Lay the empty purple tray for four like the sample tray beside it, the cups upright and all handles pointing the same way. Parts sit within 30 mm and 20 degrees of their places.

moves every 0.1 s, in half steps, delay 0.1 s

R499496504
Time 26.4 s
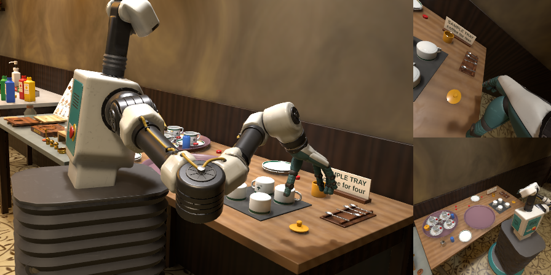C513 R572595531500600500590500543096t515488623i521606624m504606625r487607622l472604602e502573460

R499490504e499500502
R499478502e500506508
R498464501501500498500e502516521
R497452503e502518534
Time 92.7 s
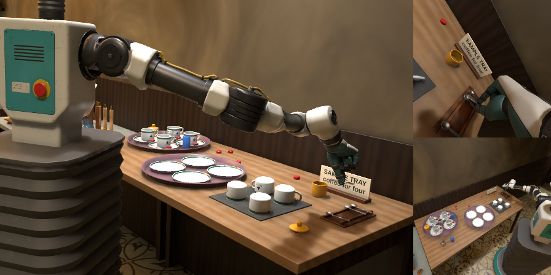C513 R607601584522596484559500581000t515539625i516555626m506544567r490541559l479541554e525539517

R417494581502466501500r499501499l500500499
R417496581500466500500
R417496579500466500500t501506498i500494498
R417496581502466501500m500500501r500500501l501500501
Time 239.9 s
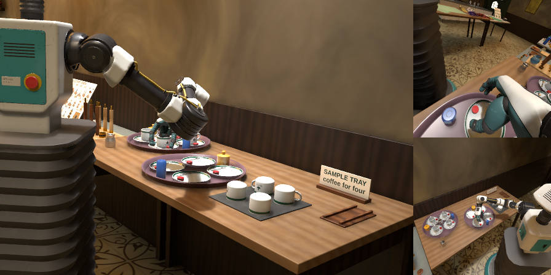C513 R465601668488595471410501543066t515506624i524587626m507587625r490540566l479540559e488565596

R484500606522512488500
R484500606522512488500
R485500604523512486500
R484498606523514486500
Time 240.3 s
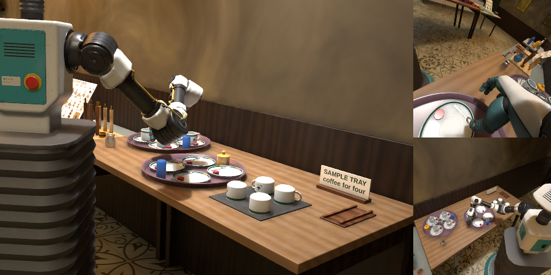C513 R462601691493599487414501551066t515506624i524587626m507587625r490540566l479540559e473573613

R488498586518510489500
R493498544511504493500
hold
hold
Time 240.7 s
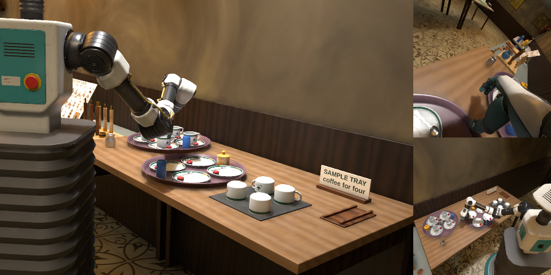C513 R460601709500600499418500557066t515506624i524587626m507587625r490540566l479540559e462573625

hold
R498498499
B501499504
B505496516
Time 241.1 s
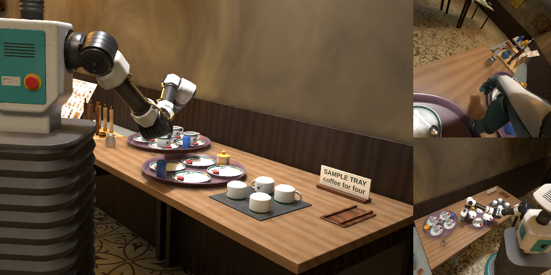C513 R460601709500600500418500557066t515506624i524587626m507587625r490540566l479540559e462574624

B511492534
B516489550
B518487559
B519486560
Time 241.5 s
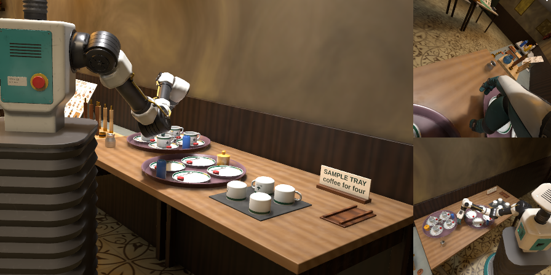C513 R450601720500600500413500549066t515506624i524587626m507587625r490540566l479540559e460573636

B517487554
B513491540
B507495523
B503498511
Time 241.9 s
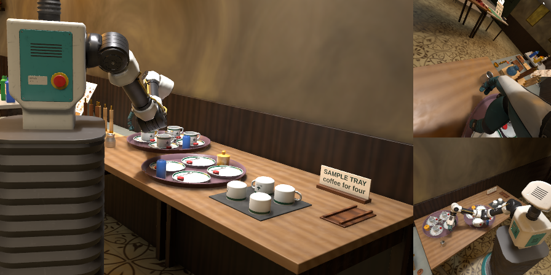C513 R432602738500600499406500534066t515506624i524587626m507587625r490540566l479540559e454574656

B504495518
B508489535
B512484550
B514482558
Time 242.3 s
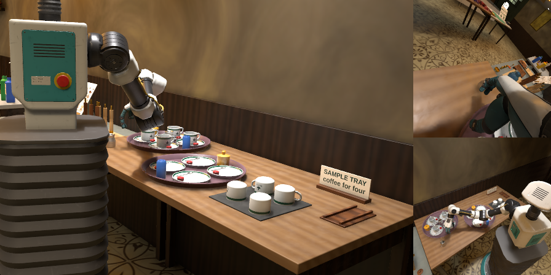C513 R423601742500600500404500528066t515506624i524587626m507587625r490540566l479540559e452574663

B515482559
B513484553
B510488539
B505494521
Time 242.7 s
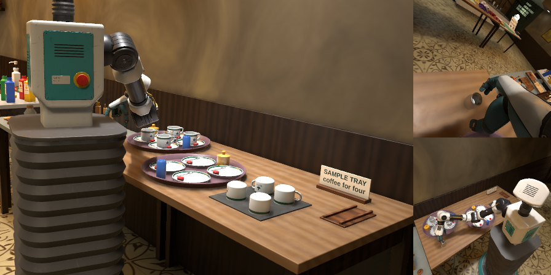C513 R402602756500600499401500511066t515506624i524587626m507587625r490540566l479540559e443574681

hold
hold
hold
hold
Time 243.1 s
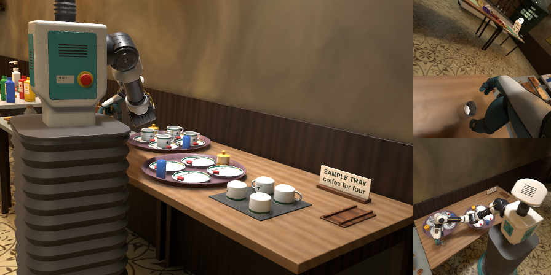C513 R397601756500600500400500508066t515506624i524587626m507587625r490540566l479540559e441574684

hold
hold
hold
hold
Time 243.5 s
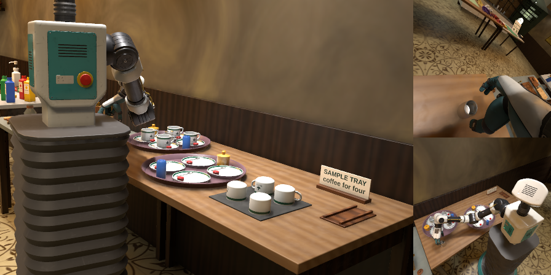C513 R397602757500600500400500508066t515506624i524587626m507587625r490540566l479540559e441574684

hold
hold
R501532498
R500564500
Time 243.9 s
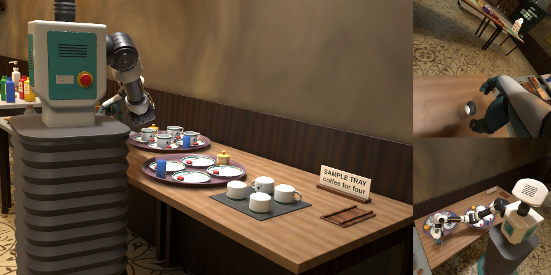C513 R397602757500600500400500508066t515506624i524587626m507587625r490540566l479540559e441574684

R501570498500502500500
R501550498t500508500i500495500m500494500
R499532496t500514500i500489500m500488500
R499520496i500489500m500488500
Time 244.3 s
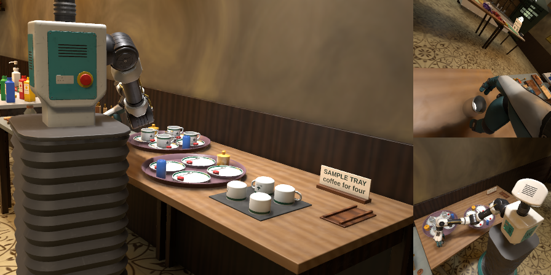C513 R397615757500600500400500509064t515507624i524586626m507586625r490540566l479540559e440576682

Rt500511500i500488500m500488500
R501500498t500509500i500488500m500488500
Rt500509500i500494500m500495500
Rt500499500i500499500m500499500
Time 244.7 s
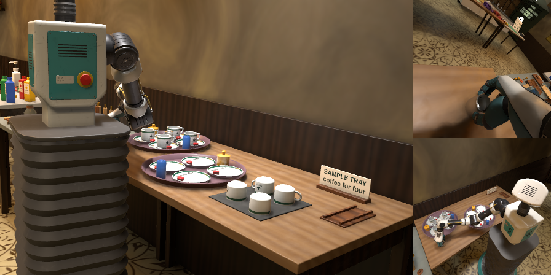C513 R397618757500600500400500509035t515521625i524571626m507571626r490540566l479540559e440577681

Rt500506499i499498499m499498499r500500499
Rt501511497i499494498m499495498r500500497l500500497
R499496498t501514496i499493498m500493497
R499484498t501513497r500500497
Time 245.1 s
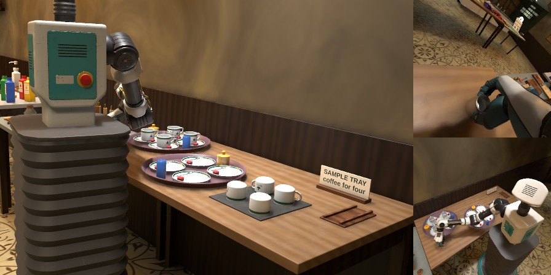C513 R398618757500600500400500509033t515522624i524570625m506571625r490540564l479540557e440577681

R499466498t501515497i499492499m500492498r500500497l501501498
R498436499r500500497l501501498
R499412498t500510498i500495499r500500497l501501498
R497402497t500508498i500496499m500494498r500500497l500500498
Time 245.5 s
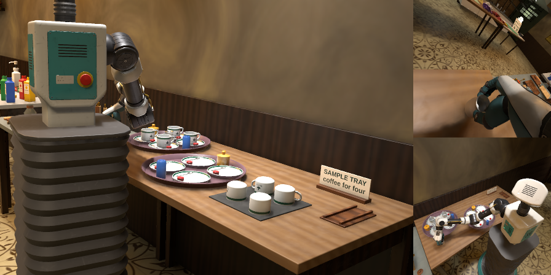C513 R397609757500600500400500509029t516524624i523568625m506570625r490540561l479540555e440576682

R490410493t500509498l500500498
R467434479500502500500t500511498i499495499m500493498r500501498l500500498
R447466469t500513497
R458486475r500501498l500501499
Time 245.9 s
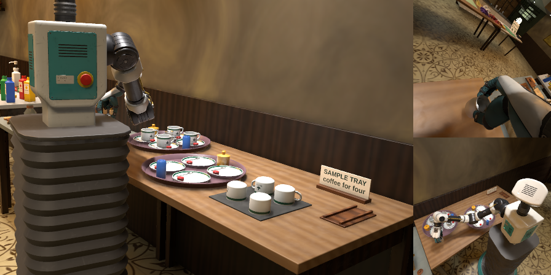C513 R393593755500600500400500510030t515524624i524567625m506569625r490540558l479541552e440573685

Rt500514497i499494499m500492498r499501499
R499496498499500502500r499501499l500501499
hold
hold
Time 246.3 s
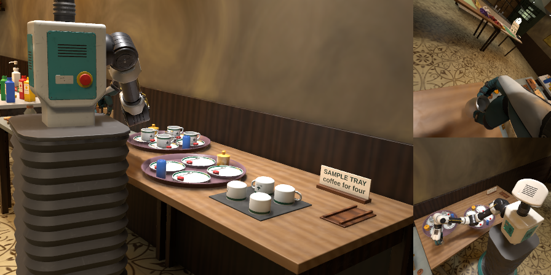C513 R389593753500600500400500510029t515524624i523567626m507569626r490541557l478542551e436574684

Rt501514497m499491497r500502499
hold
R497496495
hold
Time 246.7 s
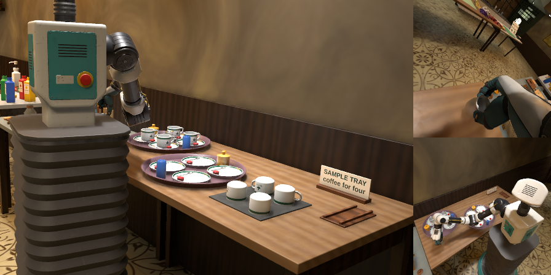C513 R389593753499600500400499510029t515524624i523567626m506569626r490543556l478542551e436574684

R499498496
hold
hold
hold
B499501496
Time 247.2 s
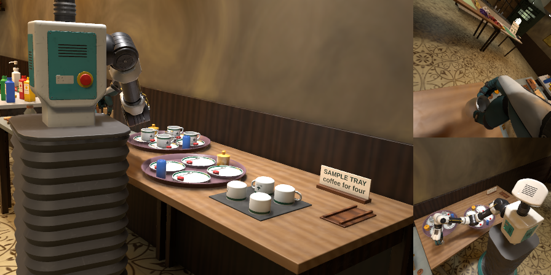C513 R389593753499600500400499510029t515524624i523567626m506569626r490543556l478542551e437575684

B495502485
R499494496 B489504469
B484507453
B481509442
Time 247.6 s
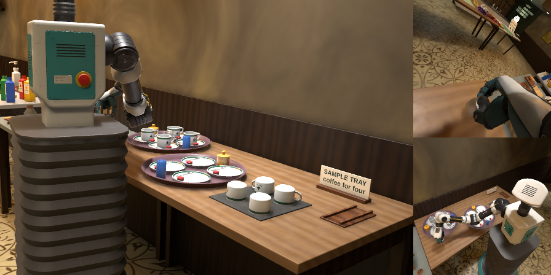C513 R396593751500600500401500514029t515524624i523567626m506569626r490543556l478542551e441575679

B478510434
B477510432
B478510435
Rt501509498i500496499m500493498 B481509441
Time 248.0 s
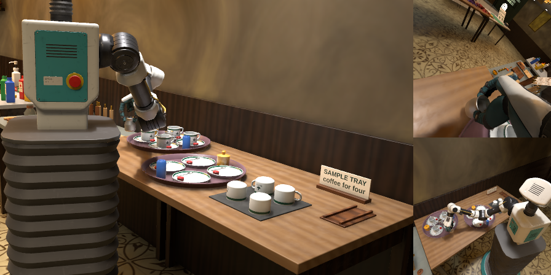C513 R426592737499600500406499533029t515524624i523567626m506569626r490543556l478542551e456575659

B485507452
B489505466
B494503483
B497501491
